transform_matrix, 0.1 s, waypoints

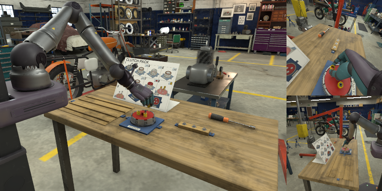R 518 -203 94, 43 4 -90, 10 -99 1, 6, tips 16 32 125, 15 60 126, 7 45 63, -10 43 55, -22 42 51. Base. Camera -244 -780 489, 73 59 -34, 63 -78 0
matrix: 0.896 0.104 0.432 0.518 0.096 -0.995 0.040 -0.203 0.434 0.005 -0.901 0.094; gripper: 0.006; thumb: 0.016 0.032 0.125; index: 0.015 0.060 0.126; middle: 0.007 0.045 0.063; ring: -0.010 0.043 0.055; little: -0.022 0.042 0.051
base: 0.000 0.000 0.000

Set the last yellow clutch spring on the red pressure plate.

matrix: 0.897 0.107 0.428 0.505 0.095 -0.994 0.048 -0.192 0.431 -0.003 -0.902 0.085; gripper: 0.000; thumb: 0.017 0.041 0.122; index: 0.017 0.050 0.122; ring: -0.010 0.043 0.056
